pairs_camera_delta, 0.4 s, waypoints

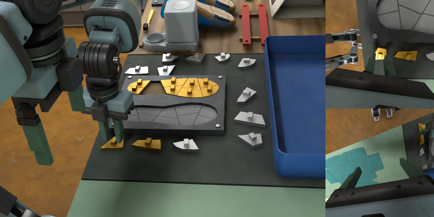R -146 29 646, 8 80 60, 23 -60 77, 110. L -116 63 1040, 8 79 60, 94 14 -31, 23. Base. Camera 695, -9 -80 -60

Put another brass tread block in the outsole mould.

R: position x=+0 y=+0 z=+0 | L: position x=+1 y=+7 z=+5 | base forward=+0 left=+0 turn_left=+0.0
